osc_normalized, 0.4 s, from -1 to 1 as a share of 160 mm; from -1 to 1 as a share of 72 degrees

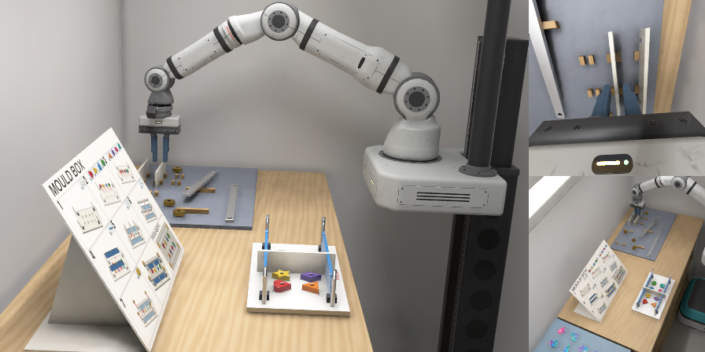R 745 -103 78, 0 0 -100, 100 0 0, 18. Base. Camera 431 1720 537, 1 -96 -27, -100 -2 4

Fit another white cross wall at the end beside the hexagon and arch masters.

[-0.009, 0.037, -0.155, 0.000, 0.000, 0.000, 0.67, 0.000, 0.000, 0.000]
